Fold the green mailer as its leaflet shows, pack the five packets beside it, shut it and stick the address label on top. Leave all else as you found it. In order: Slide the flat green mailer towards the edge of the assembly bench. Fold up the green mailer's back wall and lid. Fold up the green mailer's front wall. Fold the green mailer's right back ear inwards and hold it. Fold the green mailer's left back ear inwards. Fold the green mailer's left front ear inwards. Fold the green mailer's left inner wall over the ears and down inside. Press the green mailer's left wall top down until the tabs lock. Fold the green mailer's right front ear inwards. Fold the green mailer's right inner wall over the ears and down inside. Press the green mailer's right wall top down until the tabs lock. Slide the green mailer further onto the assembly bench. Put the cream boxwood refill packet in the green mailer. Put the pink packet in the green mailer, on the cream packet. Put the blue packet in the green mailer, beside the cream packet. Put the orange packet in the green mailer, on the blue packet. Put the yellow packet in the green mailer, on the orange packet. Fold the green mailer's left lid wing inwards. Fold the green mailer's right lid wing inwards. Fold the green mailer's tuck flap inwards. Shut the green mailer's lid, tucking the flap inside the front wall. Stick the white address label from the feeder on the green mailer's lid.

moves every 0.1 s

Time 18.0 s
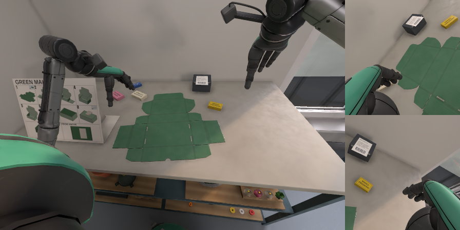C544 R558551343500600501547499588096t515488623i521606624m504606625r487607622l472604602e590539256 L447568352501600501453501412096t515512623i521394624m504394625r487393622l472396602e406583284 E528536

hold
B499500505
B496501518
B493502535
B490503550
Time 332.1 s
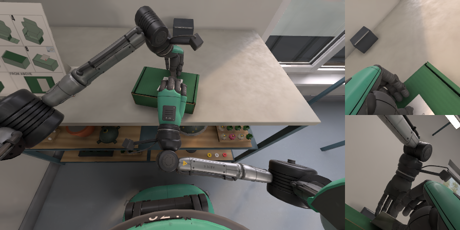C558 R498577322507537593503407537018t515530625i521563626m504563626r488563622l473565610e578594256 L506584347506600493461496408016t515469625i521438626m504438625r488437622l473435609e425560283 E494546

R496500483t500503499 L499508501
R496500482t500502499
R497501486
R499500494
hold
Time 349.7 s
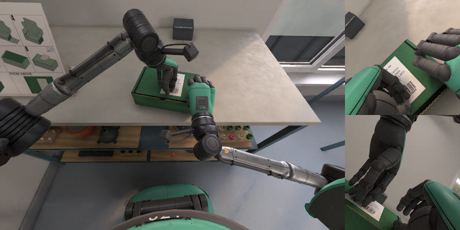C558 R518583328500557582500418557016t515533624i521564625m504564625r488564622l473566610e601583250 L498584328499598479459481411006t515464624i521443626m505443626r488442622l473440609e418562279 E494546

L491502513
R500506501t500476502 L500502520
R500507501499500500500 L504501524m499498501
R500506501t500476502 L505502525
L505502525
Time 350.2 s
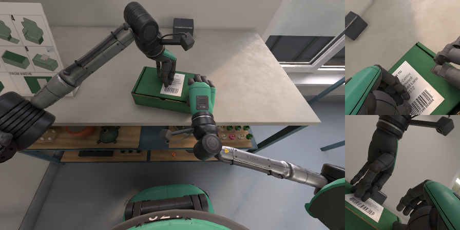C558 R518583328500557583500417557018t515531624i521564625m504564625r488564622l473566610e601583250 L498584338499598479459480411003t515464624i521445625m504445625r488442622l473440609e421560281 E494546

L505502525
R500506501 L505502525i500497501m500496502
L504502523i500496501m500495502
Rt500477501 L503503515
R500506500 L501503507i500495501m499494502
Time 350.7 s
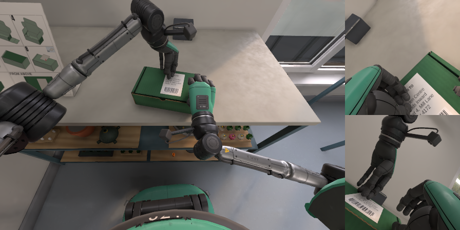C558 R518583328500556583500417556019t515530625i521564625m504564625r488564622l473566610e601583250 L500584348499598479459480411003t515464624i521446624m504446624r488442622l473440609e427557285 E494546

Rt499477501 Li500494501m499493502
Li500494502m499493503
R499503501t499473501i500504500m500504500r500504500l500504500 L499500501t500503500i500490502m500489503r500497500l500497500
R496490506t499470500i500506500m500506500r500506500l500507500 L497487500t500509500i500484501m500482502r500491500l500492500
R493477514498499499500t499473500i500503500m500503500r500504500l500504500 L493473497t500503500i500489501m500488502r500497500l500497500
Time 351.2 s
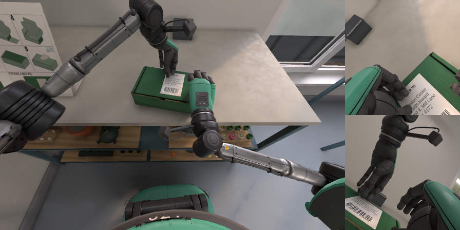C558 R517579330500557582500418557038t514516625i521568625m504568625r488568622l473571610e600583251 L499581348499598479459480411021t515468624i521433626m504432626r488437622l473435609e427556284 E494546

R497474529492493497500t500473498i500506500m500506500r500507500l500507500e503485523 L478468485502501500500t500506501i500494500m500493500r500494500l500494500
R507476540486486495500t502483497i500510500m500510500r500511500l500510500e521464526 L462473470504502500500t500509500i500496500m500497499r500491500l500491500
R528480536482481493500t501501499i500516500m500516500r500513500l500515500 L453482461505502500500t500515500i500491500m500492499r500486500l500487500
R546485524480479493500t500505500i500518500m500518500r500515500l500516499 L452488459505502500500t500518500i500487500m500488499r500485500l500486500
R549488506483482495500r500513500l500511498 L452489458504502500500t500518500i500484500m500484500r500483500l500485500
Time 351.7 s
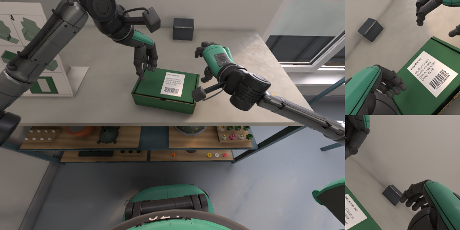C558 R529571345488578561474438574070t515501624i521587625m504587625r488585622l473589609e614562257 L479570332499599488457489411050t515485625i521421626m504420625r488421622l473420610e408557275 E494546

R541490493487486496500t500502501 L451489456504502500500t500515500i500486500m500486500r500485500l500487499
R534492487489488496500l500502499 L449489456504503499500e448494450
R532493486489489496500l500501500 L448490457504503499500l500496499
R528494482488490496500t500501500 L448489458504502500500
R524494477489490496500 L450489460504502500500l500498499
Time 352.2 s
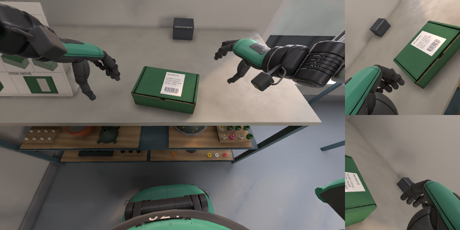C558 R546567336483590541455456578073t515503625i521590625m504591625r488591622l473593608e627528241 L452564310500600497453497412073t515497625i521409626m504409626r488409622l472408608e381552248 E494546

R520495474489490496500 L458491472503502500500
R518495475490490497500e495454474 L467494485502502500500
R516496476490490497500e494469477 L479497495501501500500
R515496474489490496500e496483478 L491499499
R509497478491491497500e499494484 L498500500
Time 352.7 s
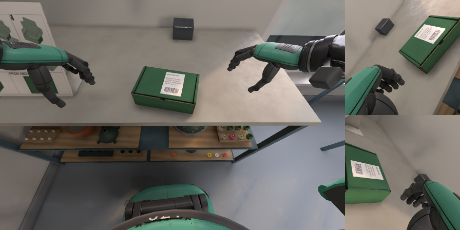C558 R554565322484596522439473575073t515503624i521590625m504591625r488591622l473592608e625509228 L440562305500600500451500413073t515497624i521409626m504409626r488409622l473411609e372537225 E494546

R503498488e500500493
hold
hold
hold
hold
hold
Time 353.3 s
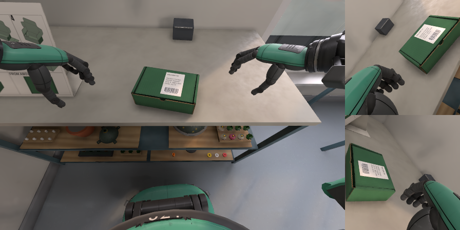C558 R554565320483597519437475574073t515503624i521590625m504591625r488591622l473592608e625509226 L440562305500600500451500413073t515497624i521409626m504409626r488409622l473411609e372537225 E494546

R500500498
hold
R500499499
hold
hold
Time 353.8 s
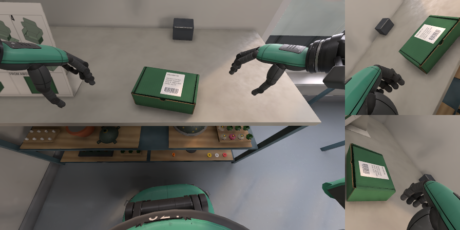C558 R554565320483597519437475574073t515503624i521590625m504591625r488591622l473592608e624508225 L440562305500600500451500413073t515497624i521409626m504409626r488409622l473411609e372537225 E494546

hold
hold
hold
hold
hold
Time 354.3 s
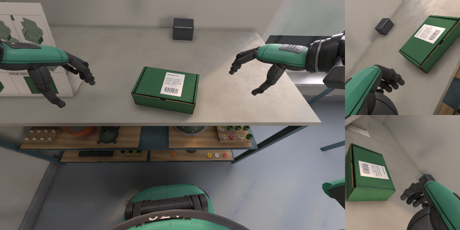C558 R554565320483597519437475574073t515503624i521590625m504591625r488591622l473592608e624508225 L440562305500600500451500413073t515497625i521409626m504409626r488409622l473411609e372537225 E494546

done
